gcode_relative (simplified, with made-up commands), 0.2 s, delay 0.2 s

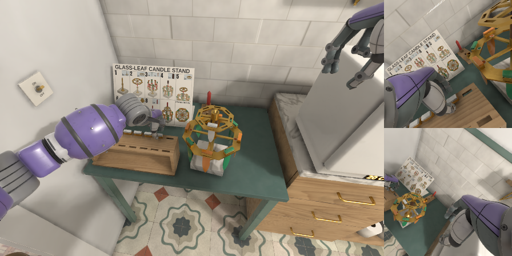R 460 -221 1243, 0 0 -100, 97 25 0, 41, tips 15 19 124, 23 75 125, 7 75 126, -10 40 66. L 568 212 904, 0 0 -100, -100 0 0, 28, tips 15 -25 125, 24 -68 126, 6 -68 126, -10 -40 66. Base. Camera 123 12 1400, 70 10 -71, 14 -99 0

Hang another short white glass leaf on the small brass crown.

T2 G91 G1 X0.2 Y0.2 Z-3.2 A0.0 B0.0 C0.0 S27.4
